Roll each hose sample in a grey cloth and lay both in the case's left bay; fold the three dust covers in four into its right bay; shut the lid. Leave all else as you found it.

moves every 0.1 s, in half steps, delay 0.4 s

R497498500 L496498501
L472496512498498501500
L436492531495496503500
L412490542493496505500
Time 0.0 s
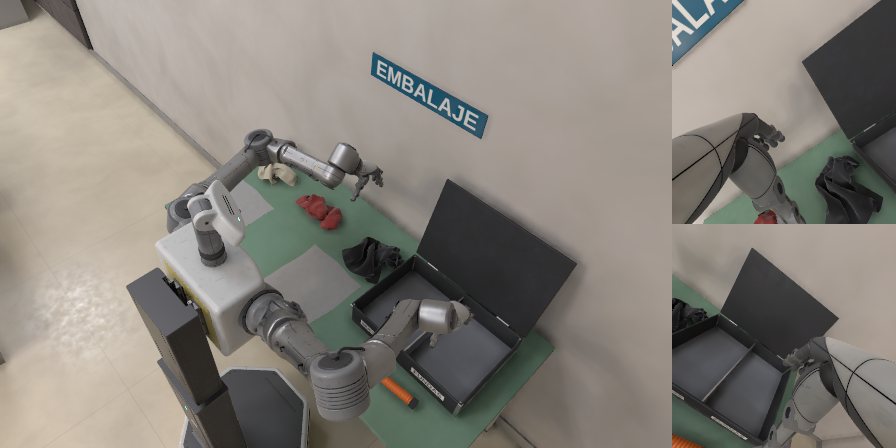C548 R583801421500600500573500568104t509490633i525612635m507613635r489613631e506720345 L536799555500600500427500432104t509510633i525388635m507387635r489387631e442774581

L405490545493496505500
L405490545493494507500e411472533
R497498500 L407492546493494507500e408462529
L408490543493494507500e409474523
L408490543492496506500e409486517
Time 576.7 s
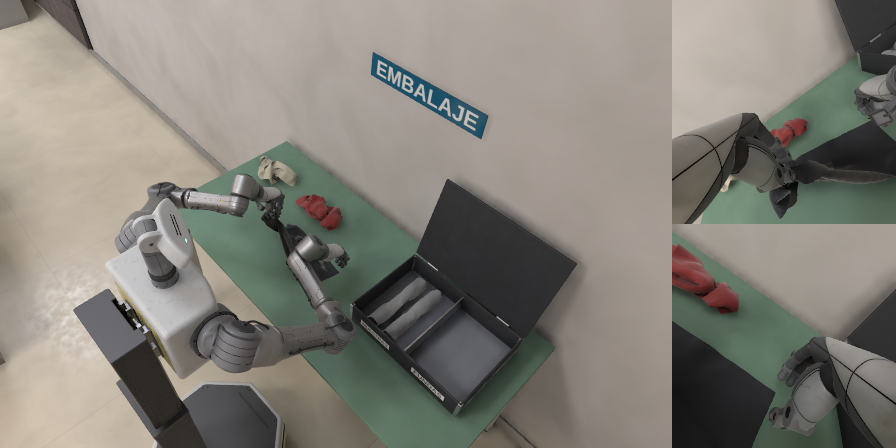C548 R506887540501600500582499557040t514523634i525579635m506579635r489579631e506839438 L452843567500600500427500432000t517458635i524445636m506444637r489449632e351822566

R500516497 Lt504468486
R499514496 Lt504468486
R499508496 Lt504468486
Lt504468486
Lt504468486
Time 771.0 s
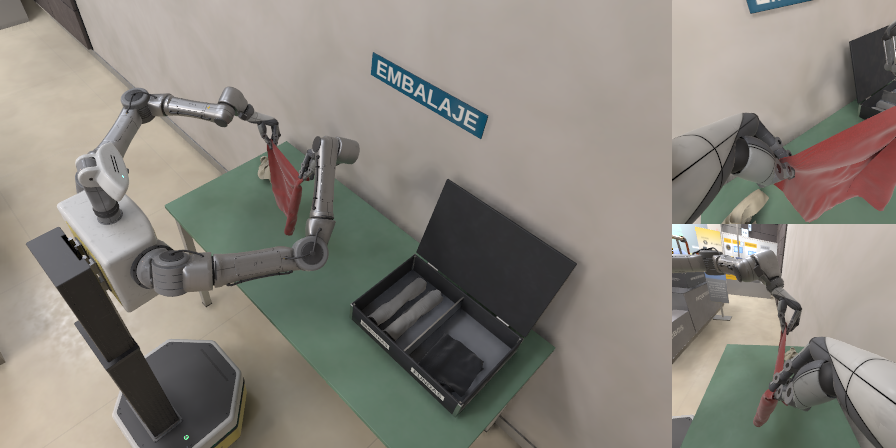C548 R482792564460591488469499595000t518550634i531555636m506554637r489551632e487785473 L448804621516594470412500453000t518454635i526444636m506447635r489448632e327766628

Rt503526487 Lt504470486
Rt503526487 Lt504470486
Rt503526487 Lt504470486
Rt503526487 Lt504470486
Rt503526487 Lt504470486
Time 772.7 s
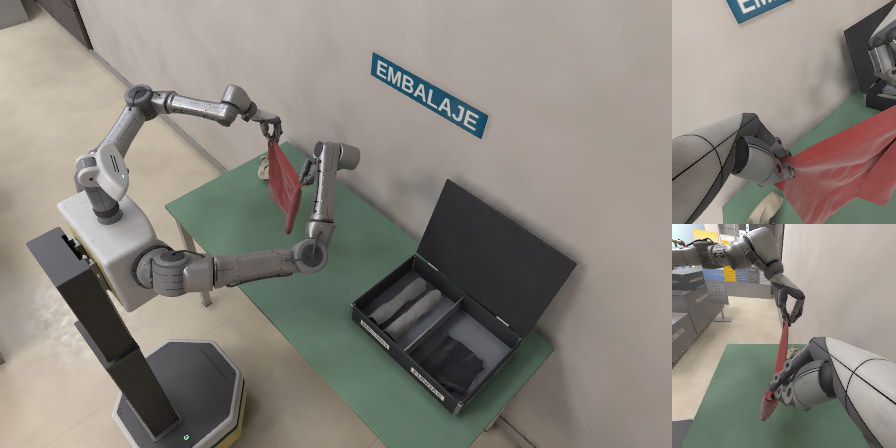C548 R482800566456589487471500596000t518550634i531555636m506554637r489551632e486790474 L450799621509599488410503457000t518454635i526444636m506447635r489448632e334760626

R496532505499502506500t503526487 L508478494523506508500t504470486
R496532505498502504500t503526487 L507478495525504507500t504470486
R496532508498502504500t503526487 L507482495525504507500t504470486
R493528510498504504500t503526487 L507480495523506508500t504470486e528478485
R488524514500504503500t503526487 L507482495523506508500t504470486e526478484
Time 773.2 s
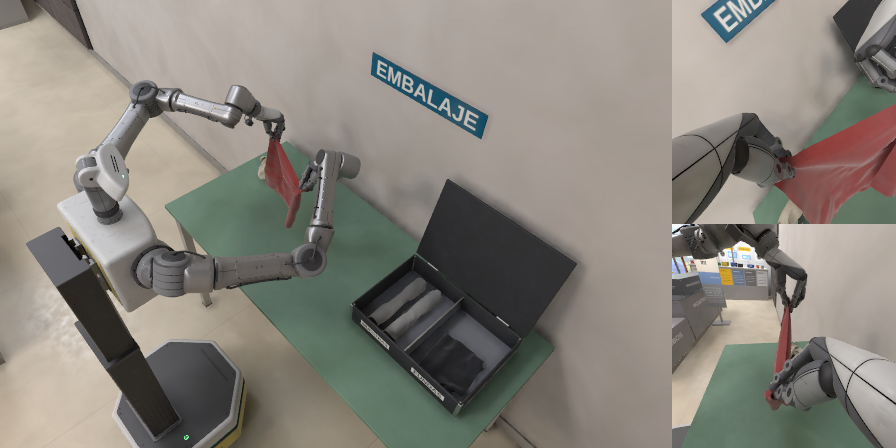C548 R481809568451586487473499596000t518550634i531555636m506554637r489551632e485796474 L452794621501600510408504462000t518453635i526444636m506447635r489448632e341754623

R484520516500504503500t503526487 L507480493523504508500t504470486
R484518519499504506500t503526487 L507482493523504508500t504470486
R484518519501504504500t503526487 L507486493523504508500t504470486
R484520519500504503500t503526487 L507486493523504508500t504470486
R484518519498504504500t503526487 L507486493523506508500t504470486
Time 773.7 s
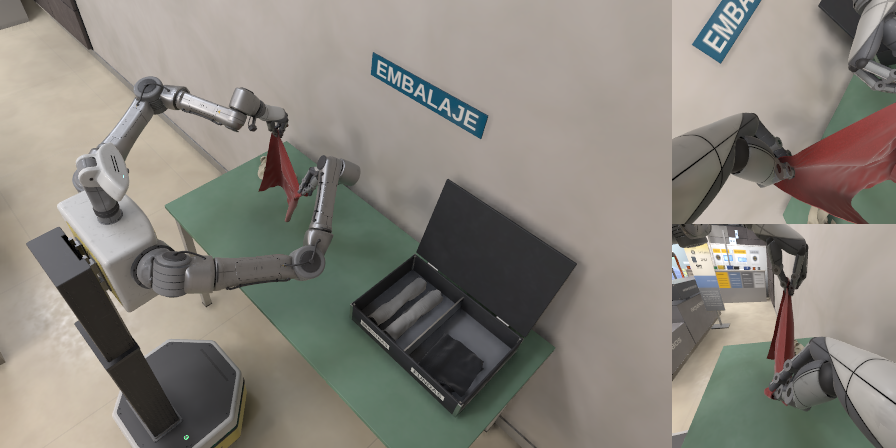C548 R479818572447584487476500597000t518550634i531555636m506554637r489551632e483801476 L454789621494595532406505468000t518453635i526444636m506447634r489448632e347748620

R484518519501504504500t503526487 L507486493523506508500t504470486
R484518519501504504500t503526487 L507486493525504507500t504470486
R483518517499506506500t503526487 L506486491525504507500t504470486
R484518519t503526487 L506486491523506508500t504470486
R484518519500504503500t503526487 L507486493523506508500t504470486
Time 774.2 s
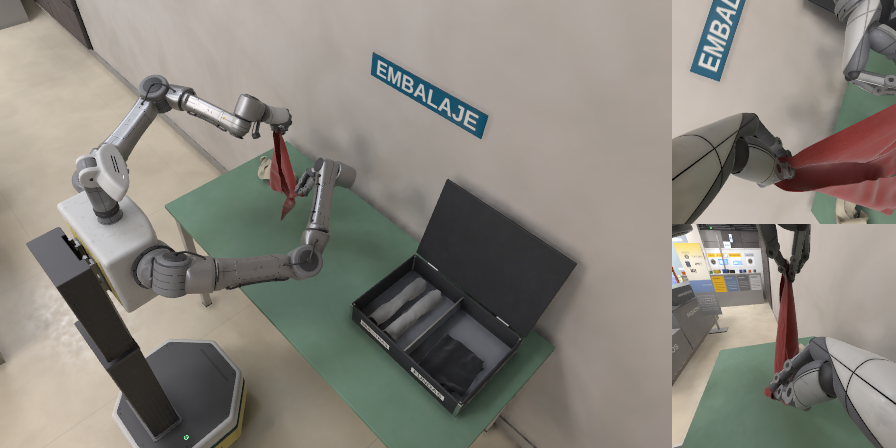C548 R476823577443581488479500598000t518550634i530555636m506554637r489551632e481805480 L457785621489585552404504473000t518453635i526444636m506447634r489448632e353745616

R484520519500504503500t503526487 L507486495523504508500t504470486
R484520519499504506500t503526487 L507486493523504508500t504470486
R484518519499506506500t503526487e490504517 L507488493523506508500t504470486e522488482
R484516516t503526487 L505488494519504506500t504470486
R490508507t503526487 L501490494512502504500t504470486
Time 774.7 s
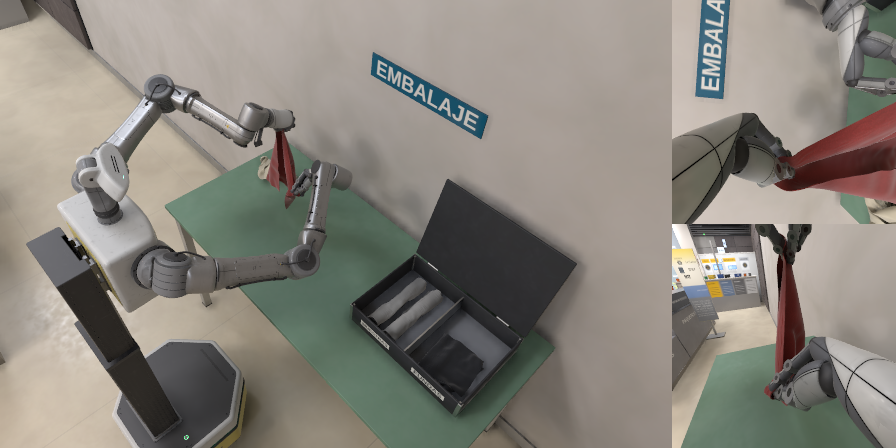C548 R472829583439579490483500599000t518550634i530555636m506554637r489551632e478808483 L459781620486570570402502478000t518453635i526444636m506447634r489448632e359742611

Rt503526487 Lt504470486
Rt503526487 Lt504470486
Rt503526487 Lt504470486
Rt503526487 Lt504470486
Rt503526487 Lt504470486
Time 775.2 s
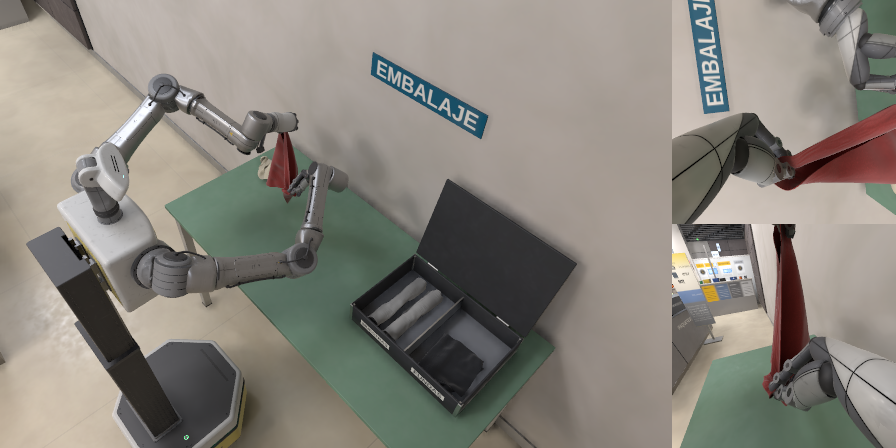C548 R469833587437577491486500599000t518550634i530555636m506554637r489551632e477809485 L461778619484557581402500481000t518453635i526444636m506447634r489448632e363739608

Rt503526487 Lt504470486
Rt503526487 Lt504470486
Rt503526487 Lt504470486
Rt503526487 Lt504470486
Rt503526487 Lt504470486
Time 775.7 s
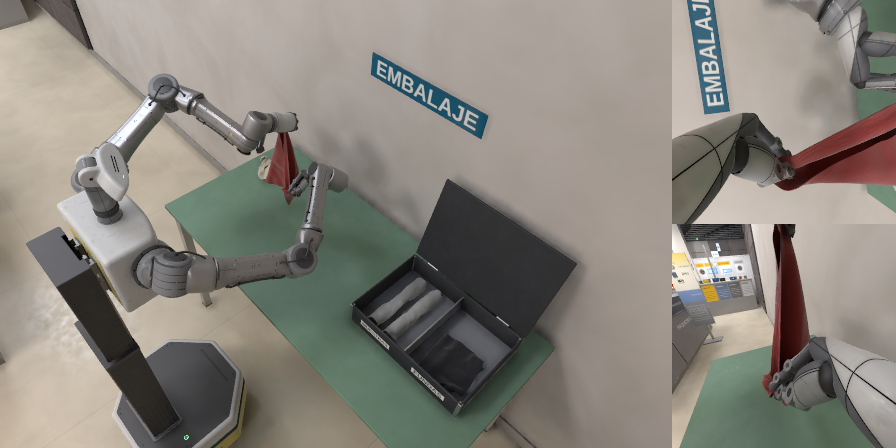C548 R469833587437577491486500599000t518550634i530555636m506554637r489551632e477809485 L461778619485557581402500481000t518453635i526444636m506447634r489448632e363739608

Rt503526487 Lt504470486
Rt503526487 Lt504470486
Rt503526487 Lt504470486
Rt503526487 Lt504470486
Rt503526487 Lt504470486
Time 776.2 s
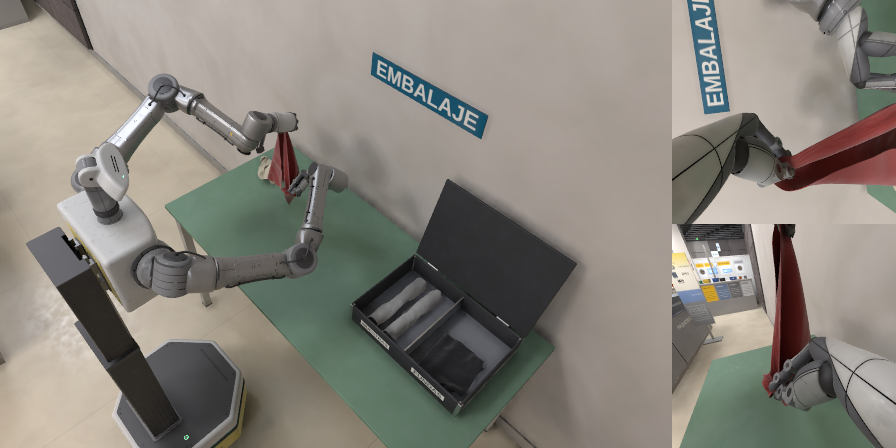C548 R469833587437577491486500599000t518550634i530555636m506554637r489551632e477809485 L461778619485557581402500481000t518453635i526444636m506447634r489448632e363739608

Rt503526487 Lt504470486
Rt503526487 Lt504470486
Rt503526487 Lt504470486
Rt503526487 Lt504470486
Rt503526487 Lt504470486
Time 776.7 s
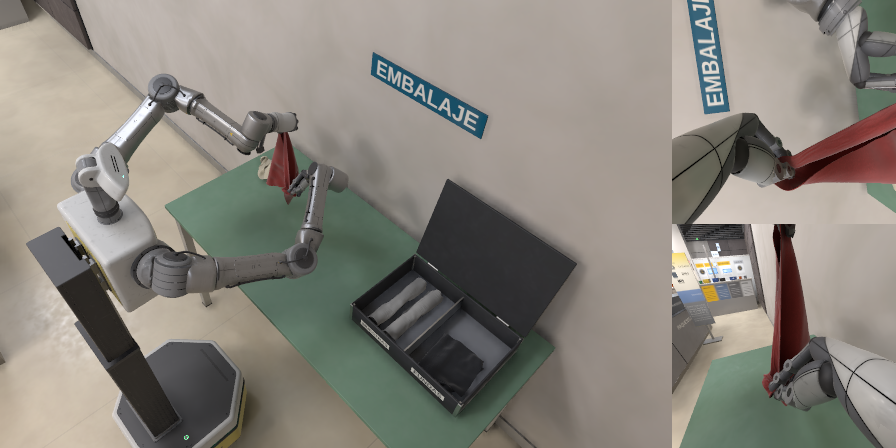C548 R469833587437577491486500599000t518550634i530555636m506554637r489551632e477809485 L461778619485557581402500481000t518453635i526444636m506447634r489448632e363739608

Rt503526487 Lt504470486
Rt503526487 Lt504470486
Rt503526487 Lt504470486
Rt503526487 Lt504470486
Rt503526487 Lt504470486
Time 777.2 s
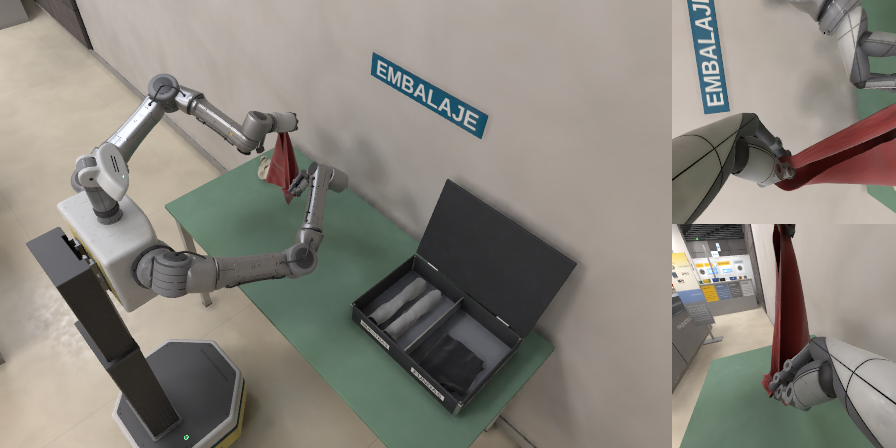C548 R469833587437577491486500599000t518550634i530555636m506554637r489551632e477809485 L461778619485557581402500481000t518453635i526444636m506447634r489448632e363739608

Rt502521490i492487495m500491495r500502500 Lt504470486
Rt499503497i494500499m500504498r500512501 Lt504470486
Rt497482500i495514500m500516499r500517500 Lt504470486
Rt496474501i496520499m500520499r500521501 Lt504470486
Rt495472501i498520498m500518499r500512499 Lt504470486
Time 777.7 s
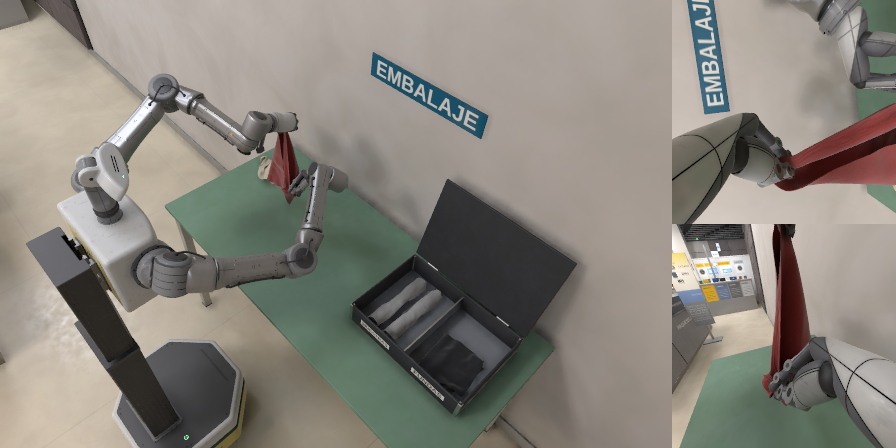C548 R469833587437577491486500599000t518550634i530555636m506554637r489551632e477809485 L461778619485557581402500481000t518453635i526444636m506447634r489448632e363739608

Rt498485500i499513499m500512499r500510499 Lt504470486
Rt499496500i500504500m500504500 Lt504470486
Ri500499500 Lt504470486
Rt500502501 Lt504470486
Rt500501500 Lt504470486
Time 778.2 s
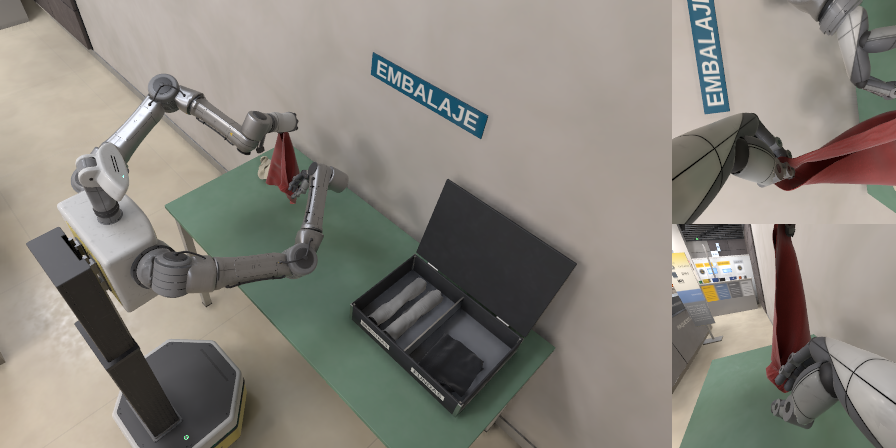C548 R469833587437577491486500599035t514525634i525576635m506574635r489573632e477809485 L461778619485557581402500481000t518453635i526444636m506447634r489448632e362739608

Rt500501500i500499500 Lt504470486
Lt504470486
Lt504470486
Lt504470486
Lt504470486
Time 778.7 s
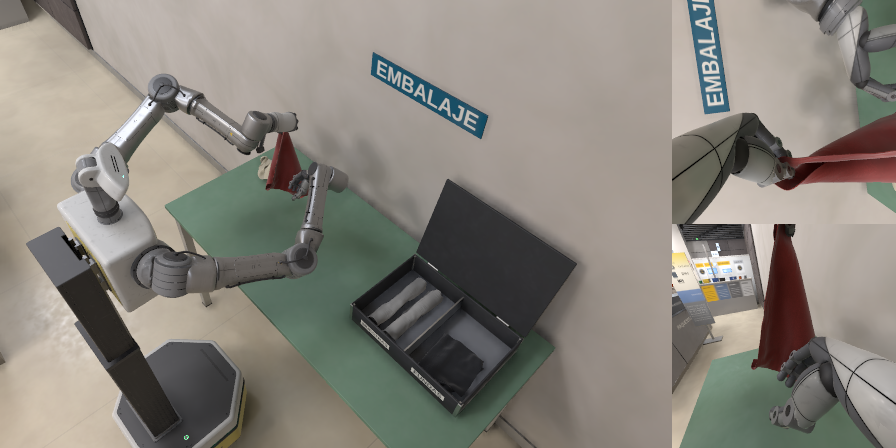C548 R469833587437577491486500599037t514524634i525577635m506577635r489577631e477809485 L461778619485557581402500481000t518453635i526444636m506447634r489448632e362739608

R497498500 Lt504470486
Lt504470486
Lt504470486
Lt504470486
Lt504470486
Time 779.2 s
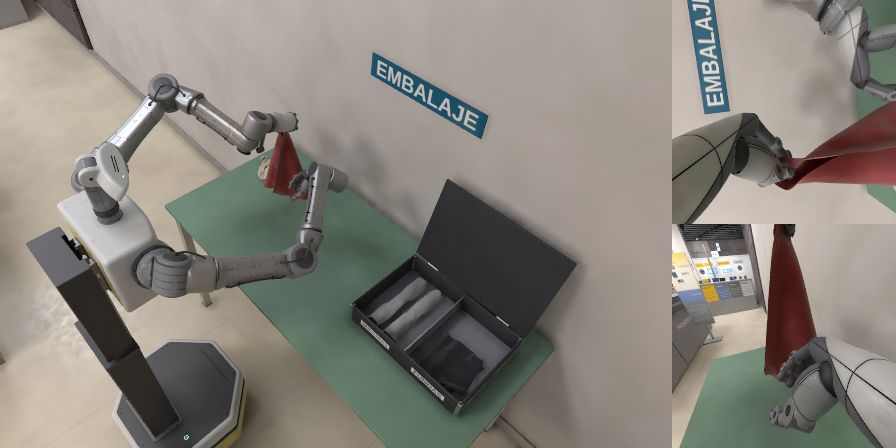C548 R469833587437577491486500599036t514525634i525577635m506577635r489577631e477809485 L461778619485557581402500481000t518453635i526444636m506447634r489448632e362739608

Lt504470486
Lt504470486
R499500496500504503500t499497500i500504500m500504500r500504500 Lt504470486
R504502485500514507500t499496500 Lt504470486
R509504479501522509500 Lt504470486
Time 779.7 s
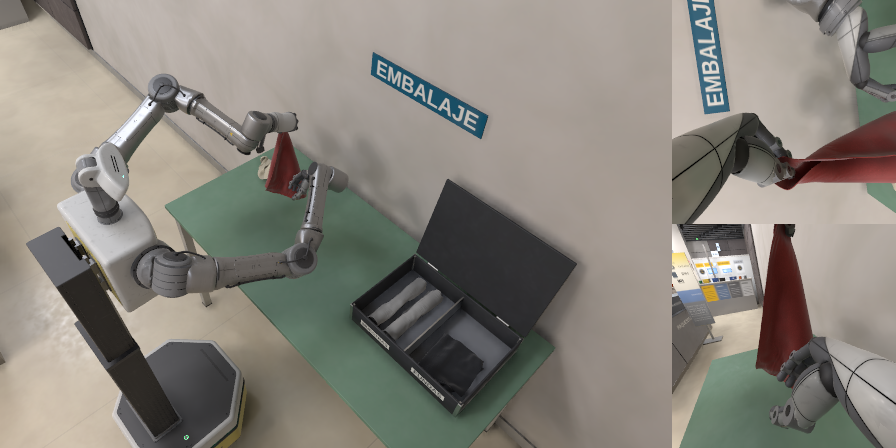C548 R469833587437577491486500599036t514525634i525577635m506577635r489577631e477809485 L461778619485557581402500481000t518453635i526444636m506447634r489448632e362739608

R512504475501522509500 L498498497t504470486
R512504475500522510500 Lt504470486
R508506477500524510500 Lt504470486
R509506479500524510500 Lt504470486
R509506479500522510500 Lt504470486
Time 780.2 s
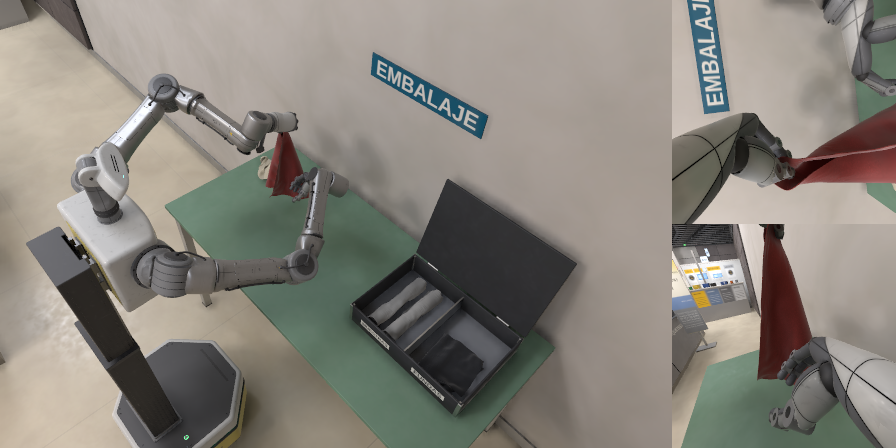C548 R470834584433574499497500600043t514521634i525580635m507581635r489581631e478814477 L461778619485557581402500481000t518453635i526444636m506447634r489448632e362739609

R506506481503522510500 Lt504470486
R502508489506526508500 Lt504470486
R498508494506528508500 Lt504470486
R493508497507526510500 Lt504470486
R493510497509526509500 Lt504470486
